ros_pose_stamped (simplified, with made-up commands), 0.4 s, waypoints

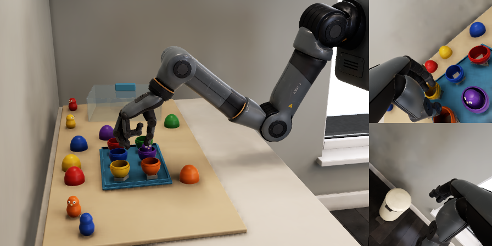R 428 -183 991, 0 0 -100, 100 0 0, 96, tips 17 -13 122, 29 106 123, 6 107 125, -18 107 121. L 121 721 929, -2 2 -100, -21 -98 -1, 33, tips 17 -22 123, 26 -71 124, 6 -72 125, -13 -40 66. Base. Camera -968 1015 1386, 88 -34 -34, -36 -93 -1
right_pose: {position: {x: 0.4279, y: -0.1829, z: 0.9907}, orientation: {x: -0.707, y: -0.707, z: 0.000, w: 0.001}}
right_gripper: {position: 0.0960}
right_thumb: {thumb_x: 0.0169, thumb_y: -0.0127, thumb_z: 0.1219}
right_index: {index_x: 0.0291, index_y: 0.1060, index_z: 0.1235}
right_middle: {middle_x: 0.0056, middle_y: 0.1070, middle_z: 0.1246}
right_ring: {ring_x: -0.0180, ring_y: 0.1068, ring_z: 0.1211}
left_pose: {position: {x: 0.1207, y: 0.7213, z: 0.9292}, orientation: {x: -0.994, y: 0.105, z: 0.011, w: 0.008}}
left_gripper: {position: 0.0330}
left_thumb: {thumb_x: 0.0168, thumb_y: -0.0220, thumb_z: 0.1233}
left_index: {index_x: 0.0258, index_y: -0.0714, index_z: 0.1244}
left_middle: {middle_x: 0.0056, middle_y: -0.0716, middle_z: 0.1249}
left_ring: {ring_x: -0.0131, ring_y: -0.0401, ring_z: 0.0665}
base: {forward: 0.0000, left: 0.0000, turn_left: 0.000}

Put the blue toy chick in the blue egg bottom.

right_pose: {position: {x: 0.4280, y: -0.1833, z: 0.9904}, orientation: {x: -0.707, y: -0.707, z: 0.000, w: 0.000}}
right_thumb: {thumb_x: 0.0168, thumb_y: -0.0127, thumb_z: 0.1219}
right_index: {index_x: 0.0291, index_y: 0.1059, index_z: 0.1235}
left_pose: {position: {x: -0.0022, y: 0.8197, z: 0.9326}, orientation: {x: -0.999, y: 0.044, z: 0.002, w: 0.000}}
left_gripper: {position: 0.0327}
left_thumb: {thumb_x: 0.0169, thumb_y: -0.0220, thumb_z: 0.1233}
left_index: {index_x: 0.0256, index_y: -0.0710, index_z: 0.1245}
left_middle: {middle_x: 0.0056, middle_y: -0.0717, middle_z: 0.1249}
left_ring: {ring_x: -0.0133, ring_y: -0.0402, ring_z: 0.0659}
